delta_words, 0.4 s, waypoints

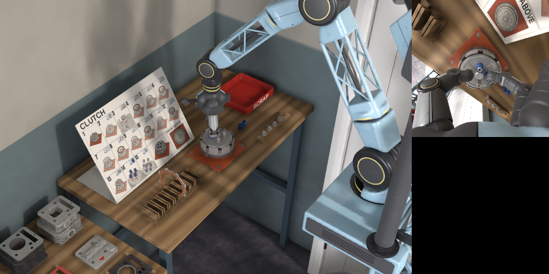R 28 1381 1671, 0 100 0, -14 0 99, 26, tips 0 -26 157, 30 124 157, 0 24 160, -30 125 157. Base. Camera 1486, 1 65 76, 100 -1 0

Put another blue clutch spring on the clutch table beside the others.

R down 25 away 1 tipaway 0 open 1t500500500m500501500r500499500 B500500500
